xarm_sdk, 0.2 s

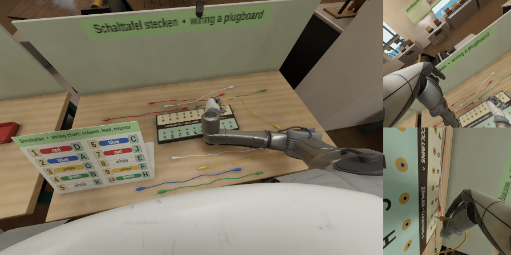R 583 -261 878, 30 -78 -55, 94 35 2, 0, tips 18 40 122, 19 63 124, 7 49 68, -11 47 60. L 553 -106 1361, 0 0 -100, -100 0 0, 73, tips 9 10 133, 16 -112 134, 6 -47 80, -11 -44 71. Base. Head -10 59. Camera 122 -14 1498, 50 -9 -86, -18 -98 0
right.set_servo_cartesian([583.4, -261.2, 877.9, 177.9, 56.5, 108.6])
right.set_gripper_position(2)
right.move_thumb(17.9, 39.6, 122.1)
right.move_index(19.0, 63.4, 124.0)
right.move_middle(6.8, 48.8, 67.6)
right.move_ring(-11.0, 46.9, 60.2)
left.set_servo_cartesian([552.5, -106.1, 1360.9, 179.9, 0.1, -90.0])
left.set_gripper_position(602)
left.move_thumb(8.7, 10.1, 133.0)
left.move_index(16.4, -112.2, 134.0)
left.move_middle(6.5, -46.9, 80.3)
left.move_ring(-10.5, -43.6, 71.3)
base.move(0.0, 0.0, 0.0)
head.move(-10.4, 59.0)

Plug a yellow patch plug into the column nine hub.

right.set_servo_cartesian([583.6, -260.9, 869.7, 177.7, 56.4, 108.4])
right.set_gripper_position(0)
right.move_thumb(18.1, 45.9, 120.0)
right.move_index(20.2, 56.6, 121.1)
right.move_middle(6.8, 48.1, 67.8)
right.move_ring(-11.0, 46.6, 60.2)
left.set_servo_cartesian([552.7, -105.9, 1360.6, 179.9, 0.1, -90.0])
left.set_gripper_position(605)
left.move_thumb(8.8, 9.9, 133.1)
left.move_index(16.3, -112.5, 134.8)
left.move_middle(6.6, -47.5, 80.6)
left.move_ring(-10.4, -43.1, 71.8)
base.move(-0.1, 0.0, 0.0)
